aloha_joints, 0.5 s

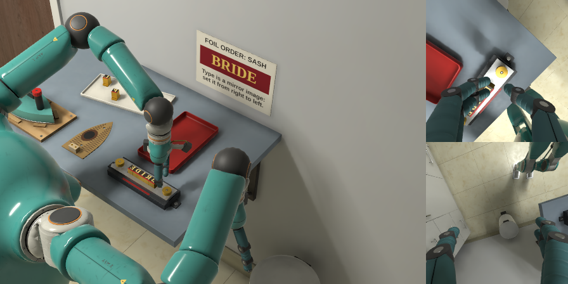R joints 101 113 -59 119 116 -100 -55, 351 -396 221, 0 0 -100, 0 100 0, 126, tips 0 -75 146, 12 74 147, -12 74 147. L joints 132 34 -100 101 -67 68 -44, 410 -41 82, -1 0 -100, -64 -77 1, 23, tips 0 20 145, 12 -19 146, -12 -19 147. Torso joints 429. Base. Camera -139 -946 1207, 46 57 -68, 80 -61 3
[2.307, 0.598, -1.739, 1.755, -1.169, 1.183, -0.769, 0.18, 0.000, 0.020, 0.145, 0.012, -0.019, 0.146, -0.012, -0.019, 0.147, 1.764, 1.968, -1.038, 2.078, 2.024, -1.749, -0.958, 1.00, 0.000, -0.075, 0.146, 0.012, 0.074, 0.147, -0.012, 0.074, 0.147, 0.429, 0.000, 0.000, 0.000]

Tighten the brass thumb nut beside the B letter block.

[2.298, 0.509, -1.784, 1.676, -1.165, 1.132, -0.588, 0.18, 0.000, 0.021, 0.146, 0.012, -0.020, 0.146, -0.012, -0.020, 0.147, 1.759, 1.968, -1.043, 2.078, 2.023, -1.743, -0.961, 1.00, 0.000, -0.075, 0.146, 0.012, 0.074, 0.147, -0.012, 0.074, 0.147, 0.430, 0.000, 0.000, 0.000]
